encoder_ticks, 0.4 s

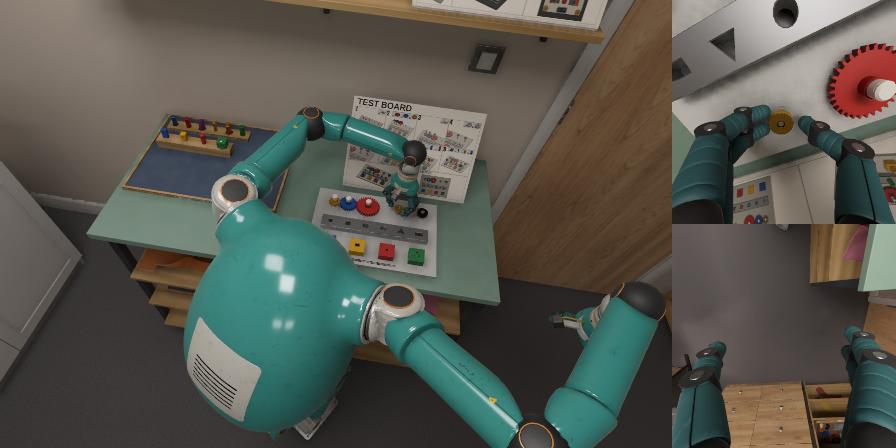R joints 104 141 -69 109 115 -99 -30, 272 -555 1013, 0 0 -100, 89 46 0, 126, tips 0 -75 146, 12 74 147, -12 74 147. L joints 118 36 -80 85 -85 86 167, 519 -18 843, 0 0 -100, -4 100 0, 31, tips 0 25 145, 12 -23 146, -12 -23 147. Torso joints 372. Base. Camera -279 -306 1824, 50 33 -80, 60 -80 5
3235,3648,1257,3287,3360,926,1708,126,0,-75,146,12,74,147,-12,74,147,3395,2454,1134,3010,1083,3024,3946,31,0,25,145,12,-23,146,-12,-23,147,372,0,0,2048

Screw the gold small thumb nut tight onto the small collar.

3235,3648,1257,3287,3360,926,1708,126,0,-75,146,12,74,147,-12,74,147,3395,2454,1134,3010,1083,3024,3949,21,0,20,145,12,-19,146,-12,-18,147,372,0,0,2048
